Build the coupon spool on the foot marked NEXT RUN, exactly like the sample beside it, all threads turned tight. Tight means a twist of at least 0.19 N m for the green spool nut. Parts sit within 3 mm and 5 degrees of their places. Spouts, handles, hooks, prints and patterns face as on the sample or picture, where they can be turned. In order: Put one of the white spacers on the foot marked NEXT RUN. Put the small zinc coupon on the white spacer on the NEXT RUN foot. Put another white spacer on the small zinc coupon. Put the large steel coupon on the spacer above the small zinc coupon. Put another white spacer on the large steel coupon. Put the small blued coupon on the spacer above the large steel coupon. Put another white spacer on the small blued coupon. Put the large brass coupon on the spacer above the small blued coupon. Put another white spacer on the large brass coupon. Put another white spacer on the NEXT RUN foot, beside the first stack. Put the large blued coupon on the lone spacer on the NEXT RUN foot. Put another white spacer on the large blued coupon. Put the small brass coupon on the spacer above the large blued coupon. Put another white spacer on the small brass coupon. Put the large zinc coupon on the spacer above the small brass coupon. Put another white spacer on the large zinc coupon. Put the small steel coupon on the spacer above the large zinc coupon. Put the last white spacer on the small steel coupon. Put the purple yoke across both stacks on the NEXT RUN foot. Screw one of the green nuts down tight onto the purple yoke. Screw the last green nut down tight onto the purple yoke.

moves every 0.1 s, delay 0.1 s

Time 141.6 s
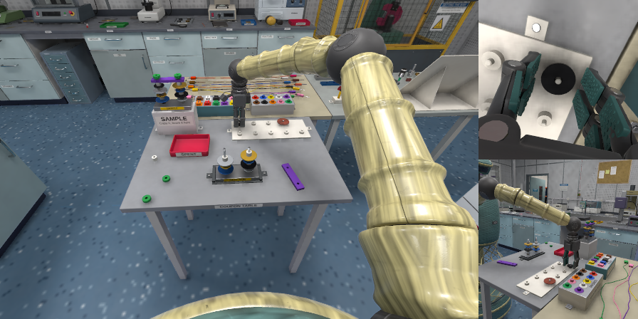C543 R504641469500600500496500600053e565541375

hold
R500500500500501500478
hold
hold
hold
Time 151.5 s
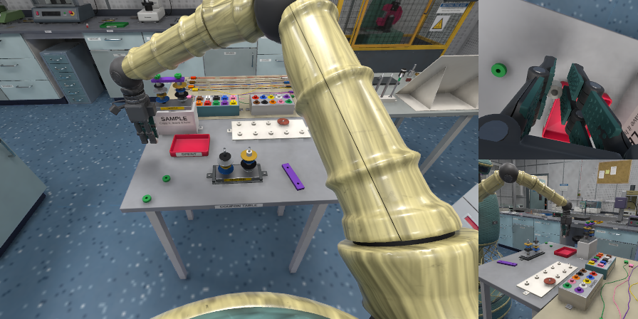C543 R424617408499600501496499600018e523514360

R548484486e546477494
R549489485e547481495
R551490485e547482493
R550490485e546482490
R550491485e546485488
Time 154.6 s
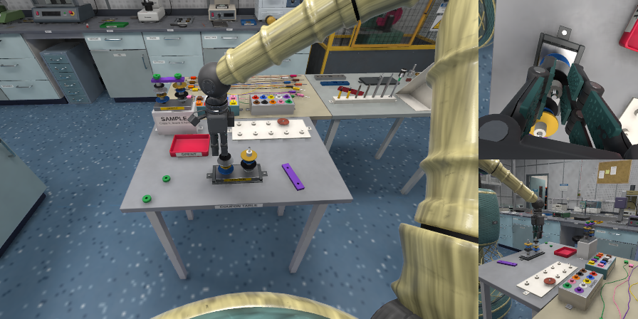C543 R487617388500600500496500600018e581496348

hold
hold
R500498499
R501491500
R502483500500502500508
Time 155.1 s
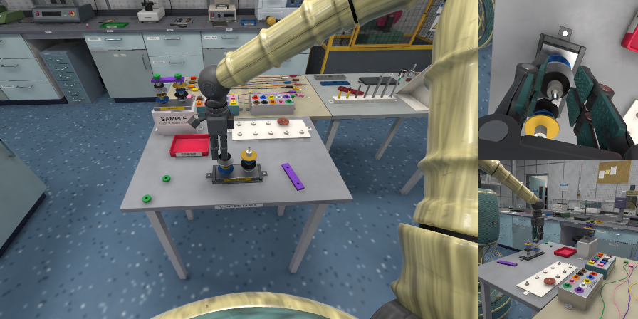C543 R487618388500600500496500600035e581497349

R510474499500508500500
R520470498500514500500e520486481
R532477499500517500500e528488479
R540489499500518500500e531492480
R543499498499518500500
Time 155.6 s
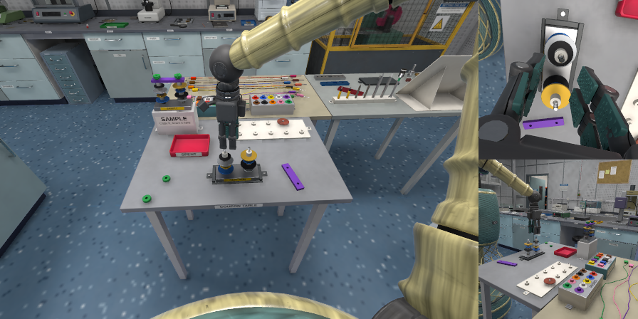C543 R497606388500600501517499599043e590491341

R543504498499518499500
R543507498500518499500
R542508499500517499500e527500483
R543508498500517500500e528502484
R544509498500518500500e527501483
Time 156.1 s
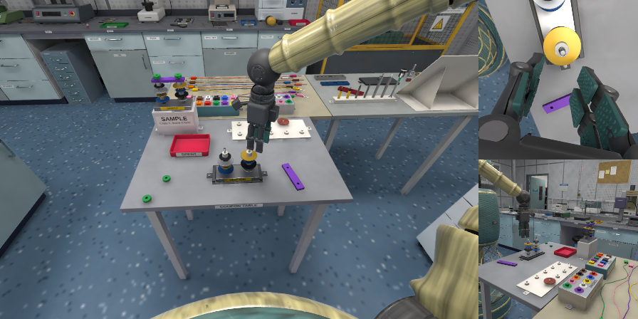C543 R521609386500600500548500588043e606489331

R542510498500518499500e522500484
R540513498500518499500e520502485
R539519499500518499500
R536524499500517499500
R529530499500517499500
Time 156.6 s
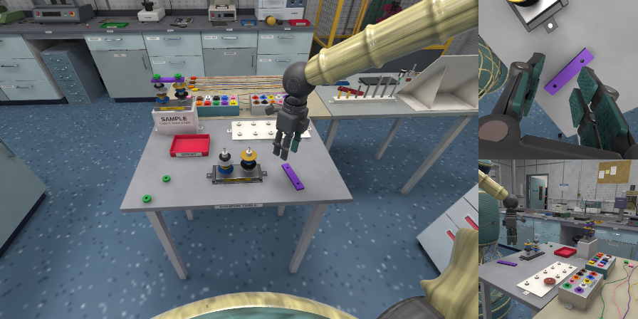C543 R543617385500600500575500566043e618490322

R521534499500517500500e499505507
R513534499500518500500e492505512
R507531500500518500500e486502514
R502522500500517499500e483498512
R500513500500516499500
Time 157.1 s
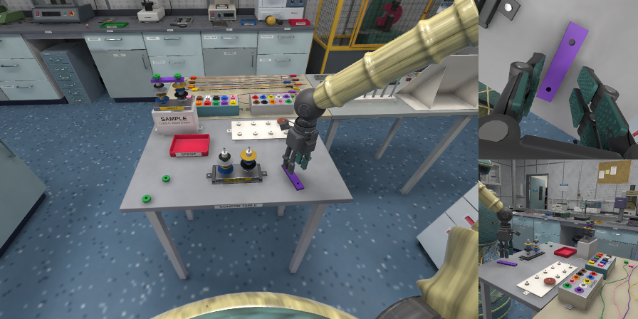C543 R552634385500600500592500539043e617492326

R499506499500511500500
hold
R500500500
hold
R500501500
R499507501501499500500
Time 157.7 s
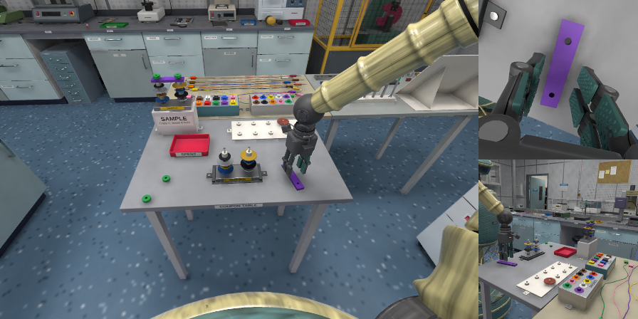C543 R552636385500600500596500527043e612491328

R499515502
R500517501
R500514501
R500508500500499500500
R500504499
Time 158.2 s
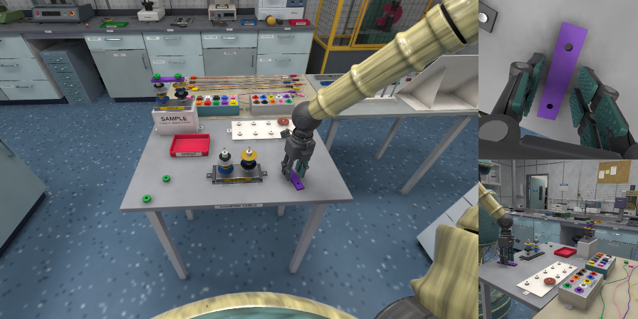C543 R552643385500600500596500527043e609493332

R500501500500500500500
hold
hold
R499500499500500500475
hold
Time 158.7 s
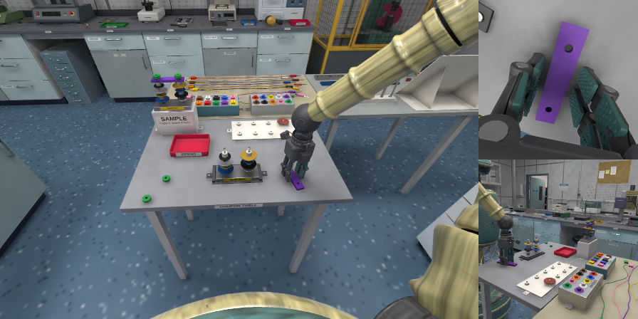C543 R552644385500600500596500528043e609494333

hold
hold
R500499500e504502500
R500494500
R500489500
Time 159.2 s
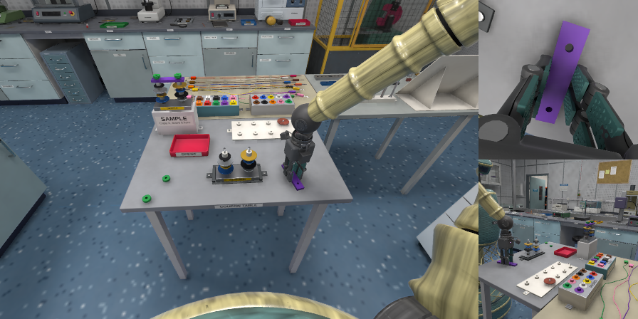C543 R552644385500600500596500528027e610494333

R499480499
R499473499
R499468500e512491481
R499467500500499500500e513492481
R495467500500493500500e512494483
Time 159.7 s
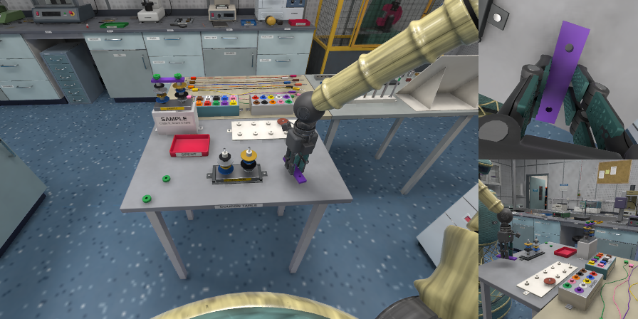C543 R552633385500600500596500528027e614490326

R491468500500486499500e511498487
R486470500500483499500
R482473501499482500500
R476476501499482500500
R473481501500483500500
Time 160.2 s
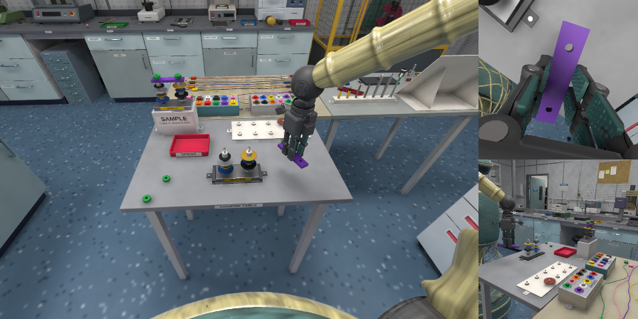C543 R546616386500600500587500550027e618488320

R470485502500483500500e491501509
R469488502500482500500e490503513
R468492502500482500500e487503514
R467493501500483501500e485502514
R467494501500483501500e484503515
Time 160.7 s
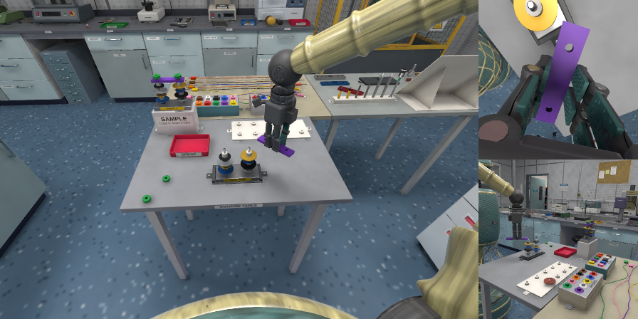C543 R530609387501600500565499576027e612488325

R467494501500482500500e483503516
R466496502500482500500e482504516
R467497502500483501500e482504515
R468499501500483501500e482505515
R471501501500482500500e483506515
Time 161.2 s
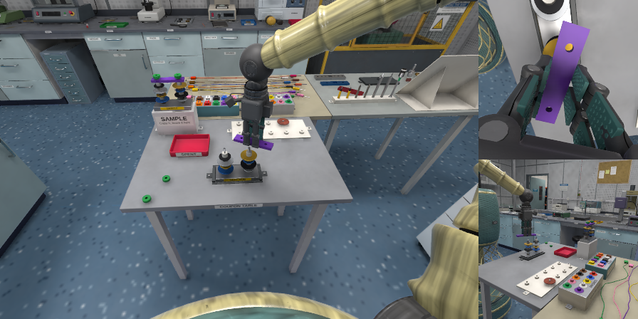C543 R513606388501600500537500593027e602490333

R476505501500482500500e487508515
R482507501500483501500e492509513
R490507500501483501500e499510510
R496506500501484500500
R499504500500490500500
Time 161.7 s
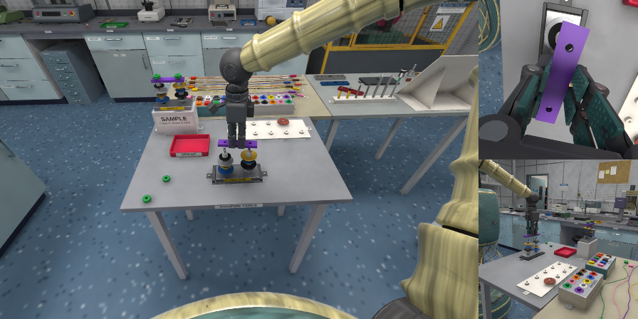C543 R501609389500600500505500600027e596494341

hold
hold
hold
R500500500
R500501500
R499503499
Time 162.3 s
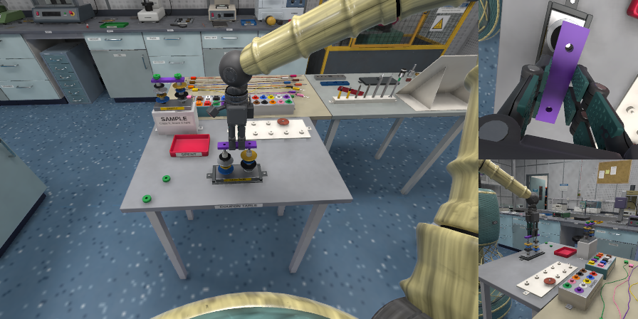C543 R501610389500600500496500600027e596496342

R499504499
R500505500
R500505500
R500505500
R499505499
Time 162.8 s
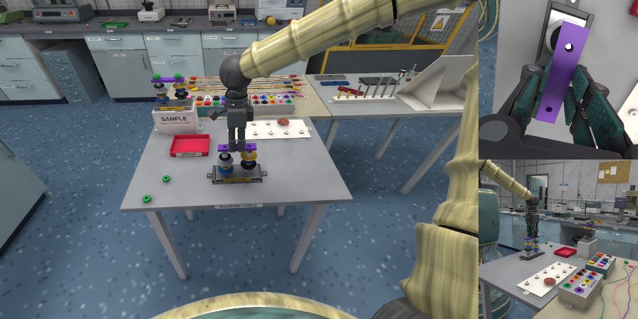C543 R501613389500600500496500600027e596496343

R499505499
R500505500
R500505500
R500505500
R500504500
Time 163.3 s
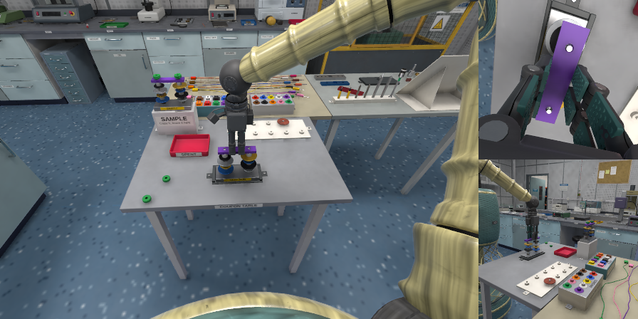C543 R501615389500600500496500600027e595497344

hold
hold
R500500499500500500516
R500498499
R499490500
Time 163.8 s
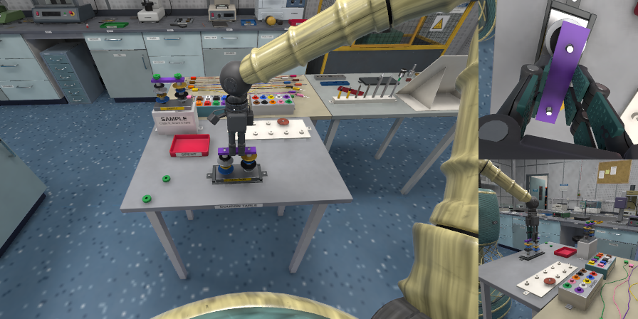C543 R501616388500600500496500600035e595497344

R495480499500498500500e502496495
R481477497500492500500e493496500
R466481496500486500500e480497506
R455493496500483500500e468501513
R451506495500483500500e462506518
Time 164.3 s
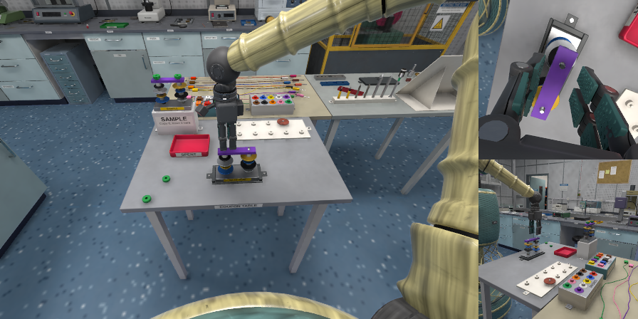C543 R491607388500600500482500598043e591495344

R452513495500483500500e460510520
R453516494500483500500e460512519
R453517494500483500500e460514518
R453517494501482501500e460515517
R454517495501482501500e461516515
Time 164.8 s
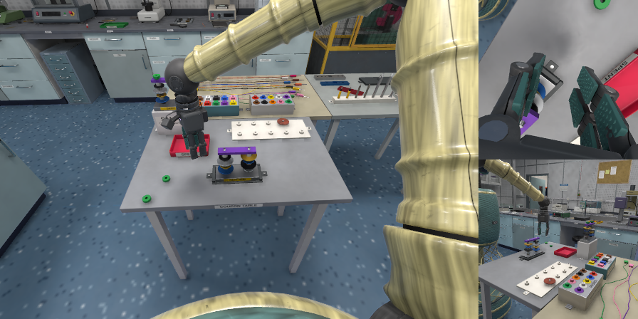C543 R466614385501600500452501588043e570500354

R454518495500483501500e460518514
R455522495500483501500e460521514
R458526495500483500500e462523514
R467528496500483500500
R476530497501482501500
